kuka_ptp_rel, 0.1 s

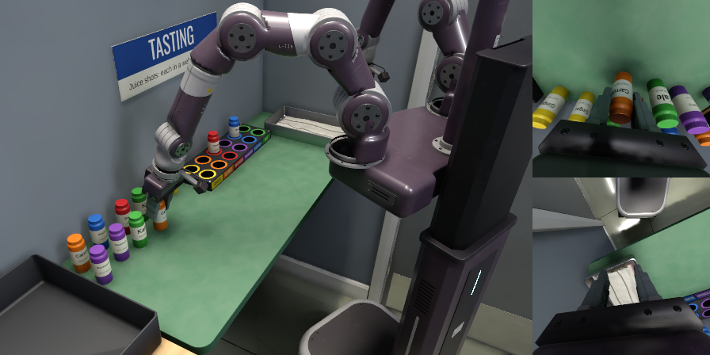R joints -5 33 -11 139 0 19 -5, 361 -162 150, 0 0 -100, -17 98 0, 44. L joints 53 29 45 80 45 12 -71, 366 534 62, 30 15 -94, -42 91 1, 36. Torso joints 749. Base. Camera -466 854 706, 66 -52 -54, -61 -79 2

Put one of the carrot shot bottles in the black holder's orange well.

L: PTP_REL {A1 -0.01, A2 -0.40, A3 -1.73, A4 1.62, A5 -1.63, A6 0.38, A7 1.68}
L: GRIP(33.6)
